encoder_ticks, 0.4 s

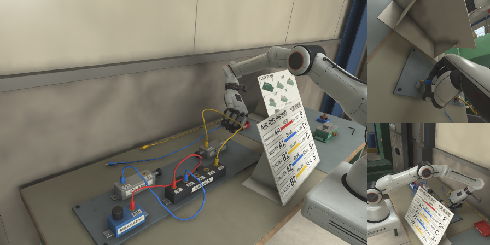R joints 15 62 52 -27 127 128, 660 -83 86, 13 32 -94, -95 30 -3, 0, tips 24 50 154, 26 78 156, 8 58 91, -14 57 90, -30 56 81. Torso joints 578. Base. Camera 2 839 627, 66 -63 -42, -67 -74 5
2217,2755,2642,1741,3488,3507,0,24,50,154,26,78,156,8,58,91,-14,57,90,-30,56,81,578,0,0,2048

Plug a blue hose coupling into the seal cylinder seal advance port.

2266,2699,2722,1890,3485,3421,0,27,72,143,30,56,143,8,57,90,-14,57,90,-29,56,80,578,0,0,2048
